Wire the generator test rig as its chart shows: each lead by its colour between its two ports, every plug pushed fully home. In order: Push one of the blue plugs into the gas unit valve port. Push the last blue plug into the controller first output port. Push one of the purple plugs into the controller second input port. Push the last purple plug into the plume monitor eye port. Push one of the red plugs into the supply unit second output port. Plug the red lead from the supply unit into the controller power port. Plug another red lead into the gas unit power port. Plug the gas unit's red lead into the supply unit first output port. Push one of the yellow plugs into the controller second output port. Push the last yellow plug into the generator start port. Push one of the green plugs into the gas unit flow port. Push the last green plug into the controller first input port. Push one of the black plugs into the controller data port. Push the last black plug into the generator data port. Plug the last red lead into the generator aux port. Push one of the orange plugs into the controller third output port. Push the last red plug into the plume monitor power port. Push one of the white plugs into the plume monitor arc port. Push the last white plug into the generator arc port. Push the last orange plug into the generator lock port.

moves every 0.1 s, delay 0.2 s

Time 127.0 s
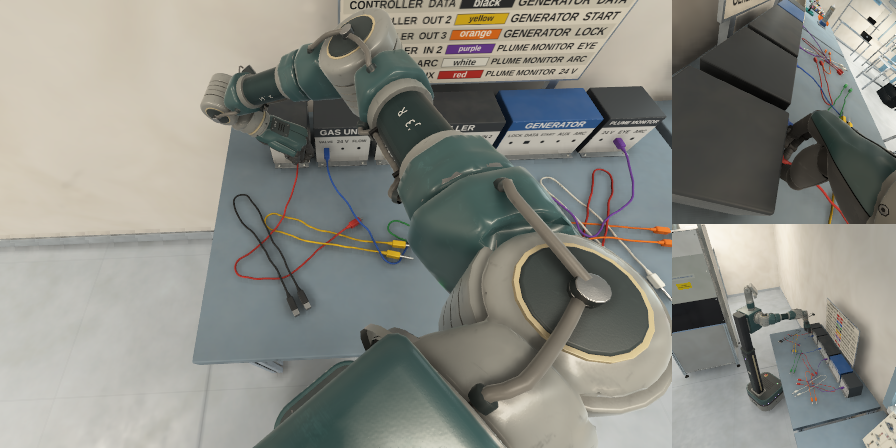C560 R477648381507599511599495489007t513535624i525557626m507556626r490543556l478542551e511562342 E463560

R500490493t502494500i500509500m500509500r500498508l501497506
R502482486500501500500t502493500i500509499m500510500r500499505l501498507
R505476480500504500500t501493500i499507499
R511478474500509500500t500497500i499503500m500503500r500500502
R517484468500515500500l500500501
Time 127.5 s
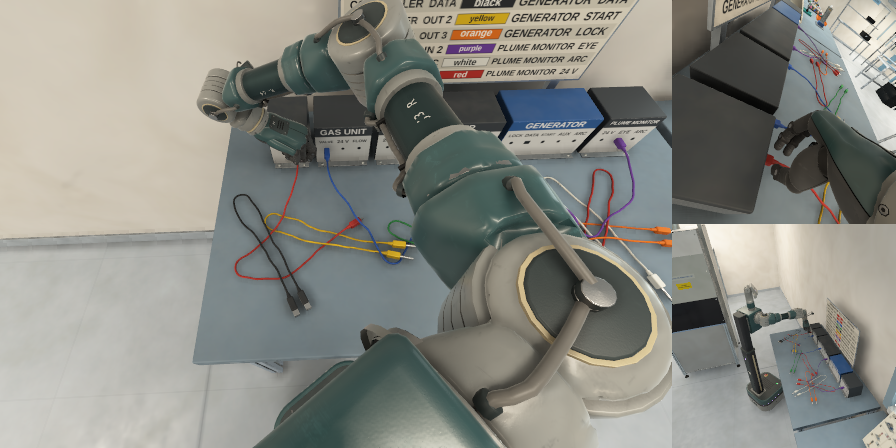C560 R478642377506599512599495488021t515529624i525565625m506565625r490541563l479539558e514559343 E463560

R525491461500521500500t500501500m500499500r500500502e528494504
R532497457500526500500i500499500r500500502e535497503
R536500453499530500500e542500501
R536502453499531500500r500499501
R533508456499529500500
